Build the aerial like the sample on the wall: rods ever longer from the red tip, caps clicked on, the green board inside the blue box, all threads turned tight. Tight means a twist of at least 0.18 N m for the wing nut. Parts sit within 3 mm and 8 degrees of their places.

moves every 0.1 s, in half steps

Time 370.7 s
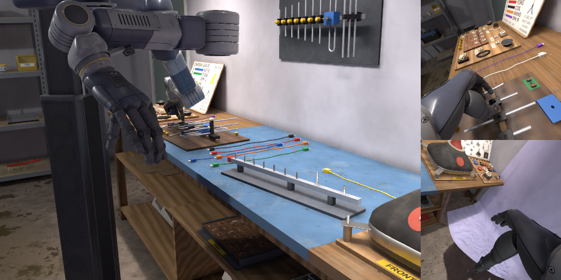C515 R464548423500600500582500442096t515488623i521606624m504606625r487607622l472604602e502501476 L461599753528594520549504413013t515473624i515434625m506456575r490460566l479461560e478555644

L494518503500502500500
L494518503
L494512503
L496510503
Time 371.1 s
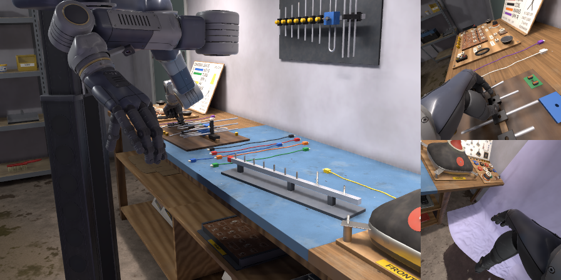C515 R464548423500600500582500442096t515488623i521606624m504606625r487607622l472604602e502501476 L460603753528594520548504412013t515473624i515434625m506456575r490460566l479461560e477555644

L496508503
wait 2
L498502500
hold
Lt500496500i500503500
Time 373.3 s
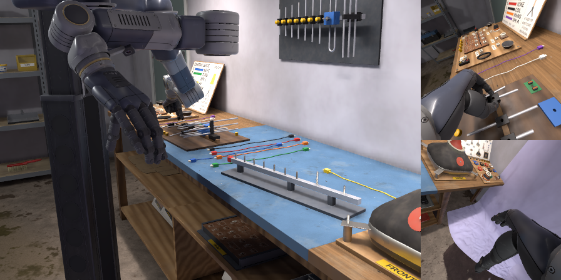C515 R464548423500600500582500442096t515488623i521606624m504606625r487607622l472604602e502501476 L460596754528594520548504412005t515468624i515439625m507456567r490459559l479459553e477554645

hold
L500500500
L500494500
L499470496
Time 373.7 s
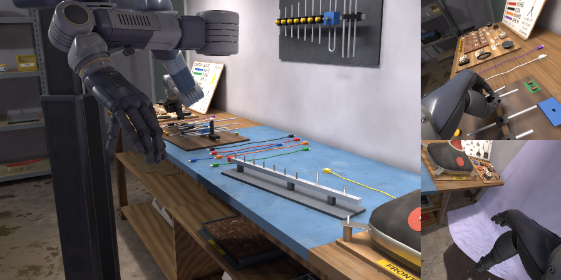C515 R464548423500600500582500442096t515488623i521606624m504606625r487607622l472604602e502501476 L460596754528594520548504412005t515468624i516439626m507456566r490459559l479459553e477554645

L500444490
L509432468
L519436442500498500500t501494498l500500501
L527458417
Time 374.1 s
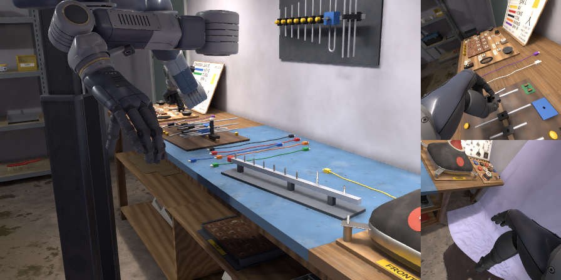C515 R464548423500600500582500442096t515488623i521606624m504606625r487607622l472604602e502501476 L462583747528594520549505413005t515468624i516439626m507456566r490459559l479459553e481556641

L533480402500498498500t501493498i501507498r499499500
L536494395t501492498i501508497m500500499r499499499l500500499
L535498393498498498500t501491498i501509497m500499498r500499498l500500498
L535500393498498498500t501490498i501510497l500499498
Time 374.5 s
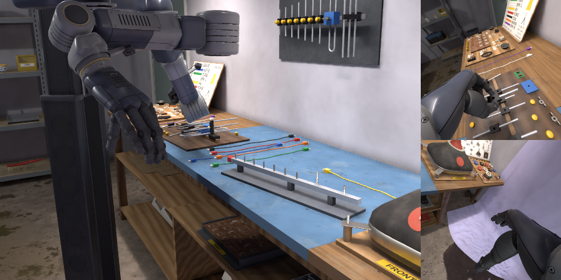C515 R464548423500600500582500442096t515488623i521606624m504606625r487607622l472604602e502501476 L470581725528594521550505414005t516468624i516439625m507456566r490458558l478459553e482566621

L536502395t501489497m500499498r500499498l500499498
L536502395500498498500i502511497m500500498
L535502393
L537500393i502511496
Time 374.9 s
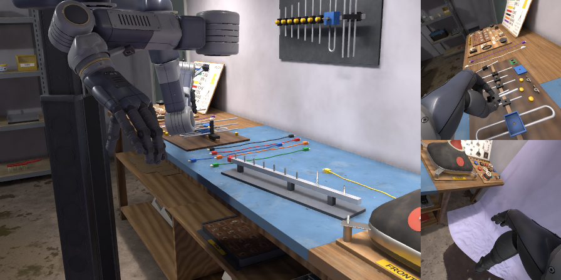C515 R464548423500600500582500442096t515488623i521606624m504606625r487607622l472604602e502501476 L479581702528593522552505415005t516467624i516439625m507455563r490457556l478458551e468573600

L537500393498498498500
L536502395
L536504395498498498500
L538502395
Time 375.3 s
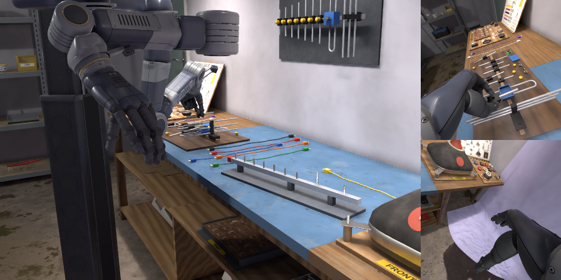C515 R464548423500600500582500442096t515488623i521606624m504606625r487607622l472604602e502501476 L487580679529593523553505415005t516467624i516439625m507455563r490457556l478458551e444572590

L537502393500498498500
L538502395
L536502395498498500500
L538502395498498500500
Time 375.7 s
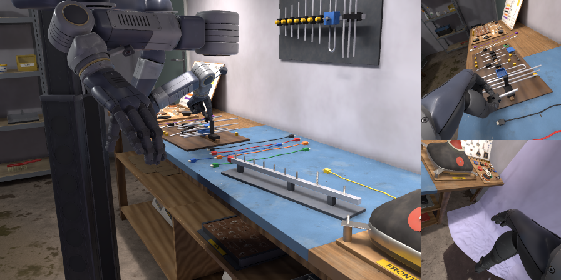C515 R464548423500600500582500442096t515488623i521606624m504606625r487607622l472604602e502501476 L495580656529593524554505416005t516467624i516439625m507455563r490457556l478458551e431568592

L536502397
L532502408498498498500
L528502421
L525502431e534512497
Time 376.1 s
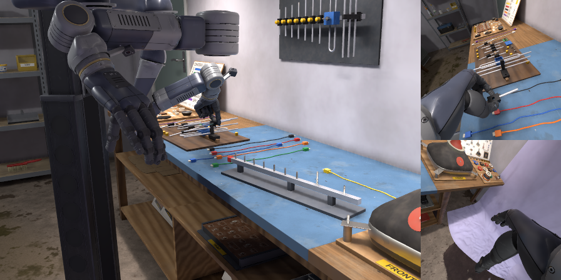C515 R464548423500600500582500442096t515488623i521606624m504606625r487607622l472604602e502501476 L503580636529592524556504417005t516468624i516440625m507455563r490457556l478458551e433570598

L519502444500500500500e528508471
L513502457e520502458
L512500464e517500457
L513500466498500500500t501492498i501507498e517500457
